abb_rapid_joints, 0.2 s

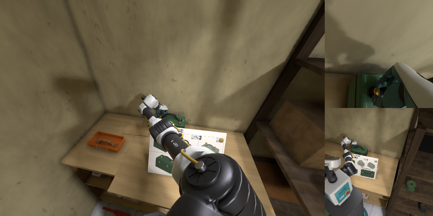R joints 49 32 27 -16 -70 79, 478 -664 945, 0 0 -100, -14 -99 0, 8, tips 13 30 124, 16 61 125, 7 45 63, -10 41 56, -22 42 51. Torso joints 451. Base. Head -54 37. Camera 42 -77 1568, 46 -65 -60, -81 -58 0
MoveAbsJ [48.9,32.1,26.7,-16.1,-70.0,78.8], vmax, fine, tool0;
g_MoveTo 7.7;
Set_thumb [12.8,30.1,124.1];
Set_index [15.5,60.7,125.1];
Set_middle [6.6,44.8,63.2];
Set_ring [-10.0,41.5,56.3];
Set_little [-21.8,41.8,50.8];
Set_torso [451.3];
Set_base [0.0,0.0,0.0];
Set_head [-54.5,36.7];

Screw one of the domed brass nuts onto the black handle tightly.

MoveAbsJ [40.7,34.2,39.6,-9.0,-70.1,69.1], vmax, fine, tool0;
g_MoveTo 12.4;
Set_thumb [13.2,26.5,124.0];
Set_index [15.7,64.2,124.9];
Set_middle [6.6,44.5,64.0];
Set_ring [-10.5,41.8,56.6];
Set_little [-21.4,41.8,50.7];
